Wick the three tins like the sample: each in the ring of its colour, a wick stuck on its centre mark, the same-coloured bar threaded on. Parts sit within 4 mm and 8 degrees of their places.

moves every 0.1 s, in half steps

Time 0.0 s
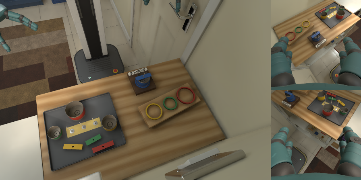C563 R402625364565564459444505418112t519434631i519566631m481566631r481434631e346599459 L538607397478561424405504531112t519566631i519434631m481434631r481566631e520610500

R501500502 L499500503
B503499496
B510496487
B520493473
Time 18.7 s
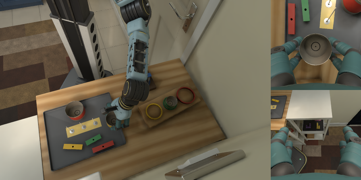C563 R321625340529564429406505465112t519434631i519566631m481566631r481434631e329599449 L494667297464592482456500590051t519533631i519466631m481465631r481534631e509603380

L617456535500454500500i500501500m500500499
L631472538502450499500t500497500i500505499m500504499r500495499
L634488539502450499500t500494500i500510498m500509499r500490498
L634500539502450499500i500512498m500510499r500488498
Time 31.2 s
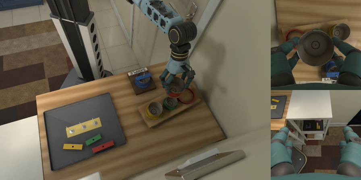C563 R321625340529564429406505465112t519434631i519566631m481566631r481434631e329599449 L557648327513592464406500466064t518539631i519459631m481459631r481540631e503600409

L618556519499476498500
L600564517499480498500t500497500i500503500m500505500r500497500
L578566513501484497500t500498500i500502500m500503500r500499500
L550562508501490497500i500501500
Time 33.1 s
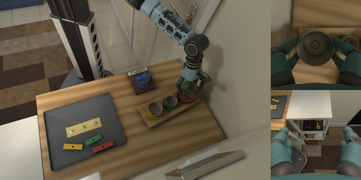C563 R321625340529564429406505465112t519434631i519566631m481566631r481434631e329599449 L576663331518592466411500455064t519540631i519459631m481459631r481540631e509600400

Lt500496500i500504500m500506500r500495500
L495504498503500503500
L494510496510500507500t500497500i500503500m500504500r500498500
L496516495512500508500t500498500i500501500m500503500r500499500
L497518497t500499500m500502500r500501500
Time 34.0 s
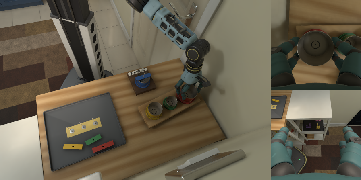C563 R321625340529564429406505465112t519434631i519566631m481566631r481434631e329599449 L576668331514595471411499455065t519540631i519459631m481459631r481541631e511599396

Lt500496500i500504500m500506500r500496500
L497500497
Lt499498500i500502500m500504500r500498500
Li500501500m500503500r500499500
Lt500499500m500502500r500499500
Lt500499500i500501500m500501500r500499500
L497498499t501501500i500499500m500499500r500501500
Lt500503500i500497500m500497500r500503500
L497494499t500505500i500495500m500495500r500506500
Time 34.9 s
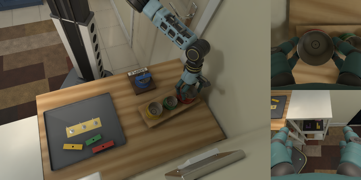C563 R321625340529564429406505465112t519434631i519566631m481566631r481434631e329599449 L576667330514595471411499455068t519542631i519457631m481457631r481542631e511599396

L496482500t500509500i500492500m500491500r500508500
L493466499t500507500i500494500m500494500
L488450497
L476440491
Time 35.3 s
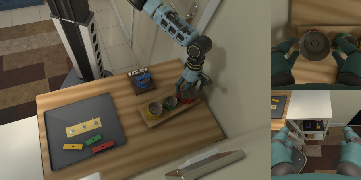C563 R321625340529564429406505465112t519434631i519566631m481566631r481434631e329599449 L575662330514595471411499455082t519549631i519451631m481451632r481548631e511599398

L450442481500504500500
L421450470500510500500
L392464460498516501500e479506527
L375474455498518501500
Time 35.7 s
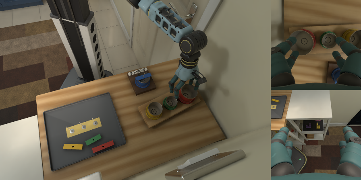C563 R321625340529565429406505465112t519434631i519566631m481566631r481434631e329599449 L563654326513594470409500460082t519549631i519451631m481451631r481549631e508600402

L364484451498520501500
L360490451498520501500
L359494449496522502500
L358498447496522502500
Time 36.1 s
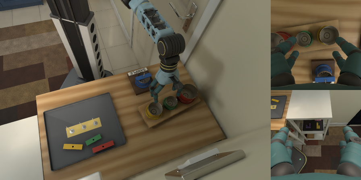C563 R321625340529565429406505465112t519434631i519566631m481566631r481434631e329599449 L542652318510594467405500470082t519549631i519451631m481451631r481549631e503602404

L358502447496522502500
L358504447496522500500e478514495
L359506449496522500500
L361506448496522502500
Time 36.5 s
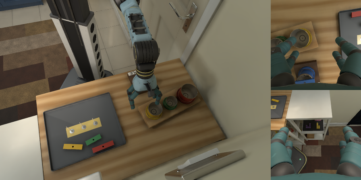C563 R321625340529564429406505465112t519434631i519566631m481566631r481434631e329599449 L519652310507593464402500481082t519549631i519451631m481451631r481549631e498605403

L361508448496522502500
L361508448498522501500
L359510449498522501500
L359510449498522501500
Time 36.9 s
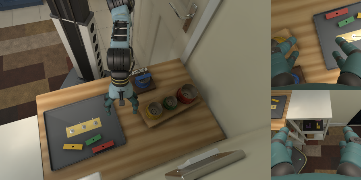C563 R321625340529565429406505465112t519434631i519566631m481566631r481434631e329599449 L497653302502593463400500493082t519549631i519451631m481451631r481549631e493609398

L359512449496522502500e473516464
L361512448496522500500e472516462
L362512450496520500500e470516458
L362514450496520500500
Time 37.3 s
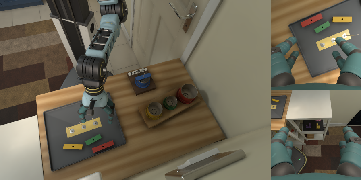C563 R321625340529565429406505465112t519434631i519566631m481566631r481434631e329599449 L475655294498592461400500505082t519549631i519451631m481451631r481549631e488612390

L364514451496520502500
L367514452496520502500
L380514457498518501500
L396512463498514501500
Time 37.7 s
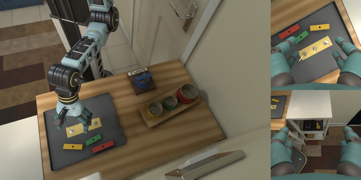C563 R321625340529565429406505465112t519434631i519566631m481566631r481434631e329599449 L454657286494591460401501515082t519549631i519451631m481451631r481549631e479615381

L419510471
L442508478
L463506486
hold
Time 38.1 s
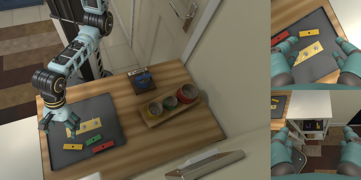C563 R321625340529564429406505465112t519434631i519566631m481566631r481434631e329599449 L445658283493591460402500518082t519549631i519451631m481451631r481549631e474615376

hold
hold
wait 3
L499506498
hold
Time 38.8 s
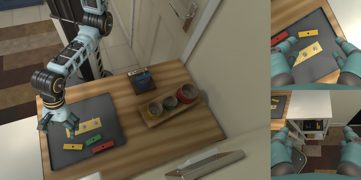C563 R321625340529564429406505465112t519434631i519566631m481566631r481434631e329599449 L445658283493591460402500518082t519549631i519451631m481451631r481549631e473615375

hold
hold
hold
L498516501t500488500i500512500m500511500r500488500
L500528500
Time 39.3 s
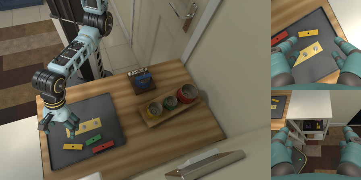C563 R321625340529564429406505465112t519434631i519566631m481566631r481434631e329599449 L445659283493591460402500518071t519543631i519456631m481455632r481544631e473615375

L501536502502502499500t500489500i500512500m500510500r500489500
L500536500t500488500i500512500m500511500r500488500
L497530499t500488500i500512500m500511500r500488500
L497524497t500488500i500512500m500512500r500488500
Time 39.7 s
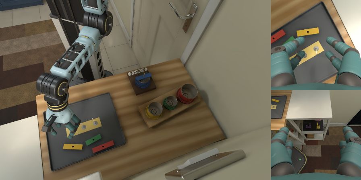C563 R321625340529564429406505465112t519434631i519566631m481566631r481434631e329599449 L446664283493591460402500519042t519528631i519470631m481468632r481530631e474615376

L497516497t500487500i500512500m500513500r500487500
L497510499t500488500i500513500m500513500r500487500
Lt500494500i500508500m500512500r500494500
Lt500496500i500506500m500507500r500494500
